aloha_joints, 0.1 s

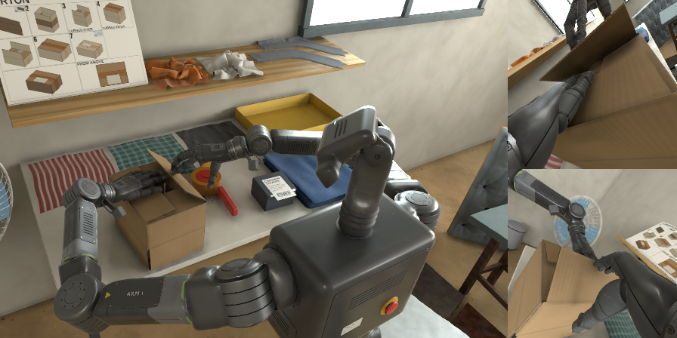R joints 84 27 -84 93 88 -27 -5, 521 87 1030, 18 44 -88, 34 81 47, 96, tips 15 -12 123, 20 107 124, 4 106 126, -12 107 122, -28 104 102. L joints 55 48 -46 74 112 -61 -61, 567 230 942, 16 -35 -92, -38 84 -39, 30, tips 57 -103 75, 27 -144 97, 4 -153 102, -17 -145 98, -40 -123 85. Torso joints 302. Base. Camera -358 508 1805, 65 -47 -60, -52 -85 10
[0.965, 0.831, -0.803, 1.297, 1.960, -1.059, -1.058, 0.31, 0.057, -0.103, 0.075, 0.027, -0.144, 0.097, 0.004, -0.153, 0.102, -0.017, -0.145, 0.098, -0.040, -0.123, 0.085, 1.468, 0.476, -1.471, 1.621, 1.527, -0.474, -0.086, 1.00, 0.015, -0.012, 0.123, 0.020, 0.107, 0.124, 0.004, 0.106, 0.126, -0.012, 0.107, 0.122, -0.028, 0.104, 0.102, 0.302, 0.000, 0.000, 0.000]

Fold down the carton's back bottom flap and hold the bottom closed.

[0.970, 0.828, -0.808, 1.294, 1.955, -1.064, -1.054, 0.32, 0.056, -0.103, 0.075, 0.027, -0.143, 0.098, 0.004, -0.153, 0.102, -0.017, -0.145, 0.098, -0.040, -0.122, 0.087, 1.468, 0.471, -1.473, 1.618, 1.528, -0.478, -0.089, 1.00, 0.015, -0.012, 0.123, 0.022, 0.107, 0.124, 0.004, 0.106, 0.126, -0.012, 0.107, 0.121, -0.029, 0.105, 0.102, 0.302, 0.000, 0.000, 0.000]
